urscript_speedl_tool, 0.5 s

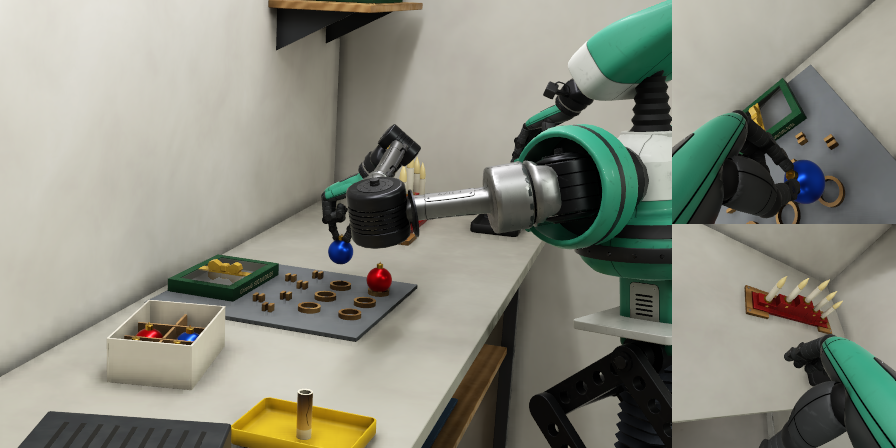R 449 372 2212, 0 100 0, -65 0 76, 96, tips 15 -12 123, 21 106 124, 4 106 125, -13 107 122, -28 104 102. L 30 489 1977, -5 100 2, 93 5 -37, 1, tips 15 -35 124, 17 -57 125, 7 -44 67, -10 -41 60, -22 -41 54. Base. Camera 609, 1 23 97, 100 -4 0

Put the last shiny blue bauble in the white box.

speedl(in_tool([0.000, 0.000, 0.000, 0.00, 0.00, 0.00]), a=5) # right
rq_move(0) # right
set_thumb([0.000, 0.000, 0.000]) # right
set_index([0.000, 0.000, 0.000]) # right
set_middle([0.000, 0.000, 0.000]) # right
set_ring([0.000, 0.000, 0.000]) # right
set_little([0.000, 0.000, 0.000]) # right
speedl(in_tool([-0.187, -0.065, -0.027, 0.01, -0.02, -0.45]), a=5) # left
rq_move(255) # left
set_thumb([0.000, 0.006, 0.002]) # left
set_index([-0.002, -0.008, 0.004]) # left
set_middle([0.000, 0.000, 0.000]) # left
set_ring([0.001, -0.001, -0.002]) # left
set_little([0.000, 0.000, 0.000]) # left
set_base([0.000, 0.000, 0.000])
